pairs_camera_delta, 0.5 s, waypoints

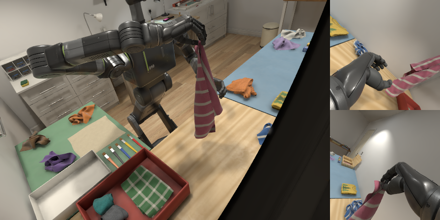R 111 -229 626, 78 34 53, 57 -74 -37, 0, tips 15 41 124, 21 55 126, 4 56 126, -13 49 122, -28 51 110. L 259 -95 995, -34 66 -67, -93 -10 36, 45, tips 15 -17 124, 21 -77 126, 4 -77 126, -12 -77 122, -27 -79 109. Base. Camera 1619, -17 -75 -64

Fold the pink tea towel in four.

R: position x=-2 y=-14 z=-5 rotation rx=+0.6 ry=+0.9 rz=-0.4 thumb thumb_x=+2 thumb_y=+13 thumb_z=-5 index index_x=-1 index_y=-10 index_z=-4 middle middle_x=+0 middle_y=-5 middle_z=-3 ring ring_x=+0 ring_y=+1 ring_z=+0 little little_x=+0 little_y=+0 little_z=+0 | L: position x=+0 y=+0 z=+0 grip=-1 thumb thumb_x=+0 thumb_y=+0 thumb_z=+0 index index_x=+0 index_y=+0 index_z=+0 middle middle_x=+0 middle_y=+0 middle_z=+0 ring ring_x=+0 ring_y=+0 ring_z=+0 little little_x=+0 little_y=+0 little_z=+0 | base forward=+0 left=+0 turn_left=+0.0
